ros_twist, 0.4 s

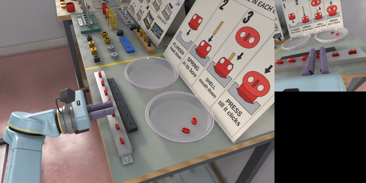R 544 28 52, 100 0 0, 0 -100 0, 13. Base. Camera 499 -358 445, 22 72 -66, 95 -31 -2

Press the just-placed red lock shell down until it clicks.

twist: {linear: {x: 0.000, y: 0.000, z: -0.008}, angular: {x: 0.00, y: 0.00, z: 0.00}}
gripper: {position: 0.013}
cmd_vel: {linear: {x: 0.000, y: 0.000}, angular: {z: 0.000}}
